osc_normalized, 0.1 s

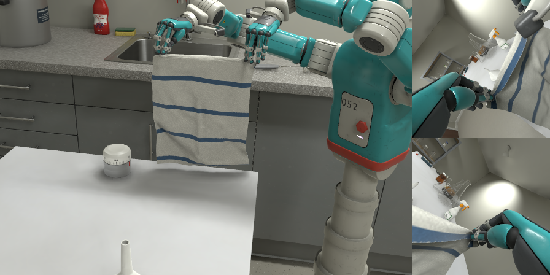R 513 -192 1203, 59 15 -80, 78 14 60, 0, tips 9 26 83, 12 33 83, 2 34 83, -8 29 81, -18 30 73. L 388 -66 1203, 28 7 -96, -90 -33 -28, 0, tips 13 -26 83, 16 -33 83, 5 -30 83, -8 -28 80, -18 -30 72. Camera 996 592 1452, -55 -71 -43, -80 60 4

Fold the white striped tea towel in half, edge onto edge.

[0.078, 0.078, -0.067, 0.008, -0.023, 0.001, 0.99, 0.000, 0.000, 0.000, 0.000, 0.000, 0.000, 0.000, 0.000, 0.000, 0.000, 0.000, 0.000, 0.000, 0.000, 0.000, 0.074, 0.073, -0.066, 0.000, 0.004, 0.030, 1.00, 0.000, 0.000, 0.000, -0.001, -0.007, 0.005, -0.005, -0.007, 0.006, 0.000, 0.000, 0.000, 0.000, 0.000, 0.000]
